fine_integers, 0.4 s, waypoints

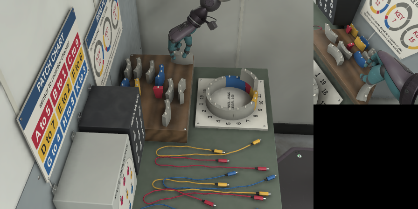R 650 -105 95, 7 6 -100, 92 38 9, 14, tips 15 26 124, 15 67 125, 7 44 74, -10 41 65, -21 39 59. Base. Camera 522 1101 1064, 13 -69 -71, -99 -12 -7
65045,-10506,9475,17261,25925,1447,1415,1542,2624,12425,1522,6690,12541,659,4387,7410,-1012,4066,6540,-2119,3866,5938,0,0,0

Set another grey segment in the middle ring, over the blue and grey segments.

80560,-11598,8922,19855,23337,1306,1436,1555,2603,12428,1508,6660,12538,655,4396,7430,-1016,4070,6560,-2085,3868,5936,11,11,0
